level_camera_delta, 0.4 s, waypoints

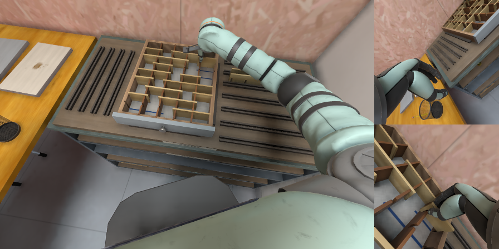R 76 492 559, 3 100 2, -1 -2 100, 0, tips 13 32 104, 17 46 105, 4 45 105. L -469 359 159, 1 100 0, -17 0 -99, 25, tips 13 -20 104, 18 -58 105, 3 -58 105. Base. Camera 588, 3 89 45, 100 -4 0

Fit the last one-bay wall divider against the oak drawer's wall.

R500505500500500500503t500498500i500502500m500502500 L500500500500500500501t500500500i500500500m500500500 B500500500
